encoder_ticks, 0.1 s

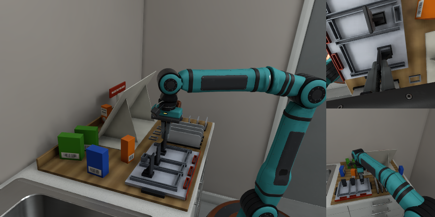R joints -7 -11 105 -1 88 114, 534 53 112, -1 -2 -100, 96 -29 0, 5. Base. Camera 560 901 554, -1 -93 -36, -100 -1 6
1969,1919,3237,2034,3044,3340,5,0,0,2048

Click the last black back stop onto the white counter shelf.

1970,1918,3241,2034,3041,3340,0,0,0,2048
